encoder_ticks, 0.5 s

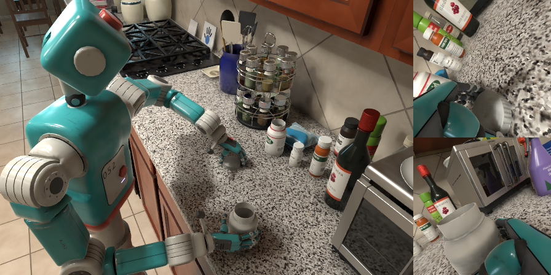R joints 9 7 -28 95 -137 18 -130, 372 48 62, 24 96 -17, 97 -25 0, 63, tips 10 -14 78, 14 75 79, 3 76 79, -8 76 77, -18 75 63. L joints -27 67 8 116 35 -50 45, 285 309 13, 0 0 -100, -98 -20 0, 63, tips 10 7 81, 14 -68 82, 3 -69 83, -8 -69 80, -18 -67 68. Torso joints 449. Camera 434 -414 674, -25 76 -61, 95 31 0
2149,2122,1735,3130,487,2256,569,63,10,-14,78,14,75,79,3,76,79,-8,76,77,-18,75,63,1746,2806,2134,3373,2445,1482,2561,63,10,7,81,14,-68,82,3,-69,83,-8,-69,80,-18,-67,68,449

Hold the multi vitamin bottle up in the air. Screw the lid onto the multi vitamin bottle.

2149,2122,1735,3130,487,2256,568,63,10,-8,81,14,69,82,3,71,82,-8,72,80,-18,67,69,1746,2806,2134,3373,2445,1482,2561,52,10,-1,82,14,-61,83,3,-64,83,-8,-64,80,-18,-63,70,449
